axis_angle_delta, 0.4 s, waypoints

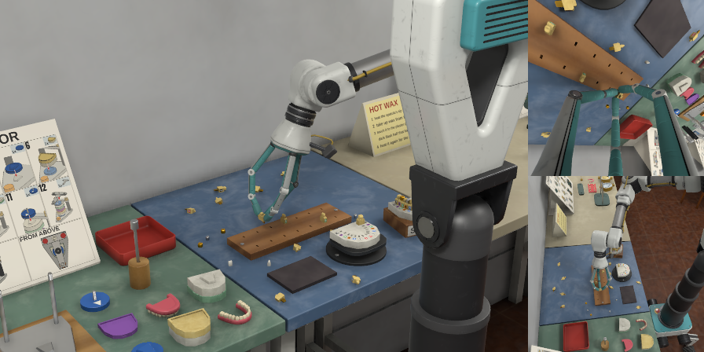R 529 -23 63, 4 37 -93, -14 92 36, 6, tips 0 -3 198, 11 5 199, -12 6 199. Base. Camera -753 878 869, 74 -52 -42, -58 -82 -1

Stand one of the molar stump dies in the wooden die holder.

position: -3.1 3.4 -2.0; rotation: 0.89 0.41 -0.22 15.5; gripper: 0.0; thumb: 0.0 0.1 -0.1; index: -1.3 -0.3 -0.5; middle: 1.4 -0.3 -0.5
